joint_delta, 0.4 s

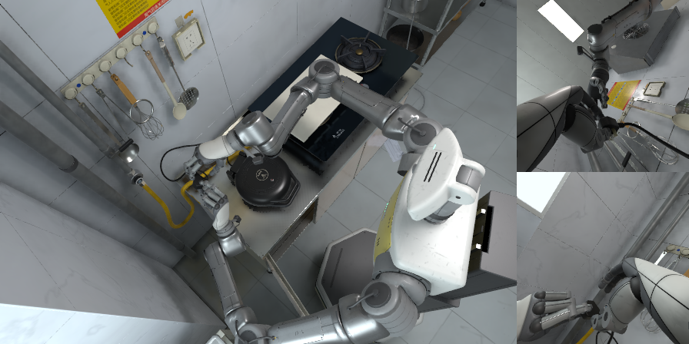R joints 73 44 -59 114 35 -52 59, 692 47 997, 38 35 -85, 67 53 52, 51, tips 13 17 134, 25 85 135, 7 85 136, -11 43 72. L joints 49 42 -63 80 -113 -64 137, 707 74 935, 90 -29 33, 42 32 -85, 3, tips 18 -42 131, 17 -76 133, 7 -49 68, -11 -46 60. Torso joints 742. Base. Camera 268 370 1953, 24 -36 -90, -93 -36 -11

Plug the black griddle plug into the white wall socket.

R497499502498497502500499t500500500i500500500m500499500r500500499 L500500500499500499501497t499465480i511560461m500501500r500500500 B500500500
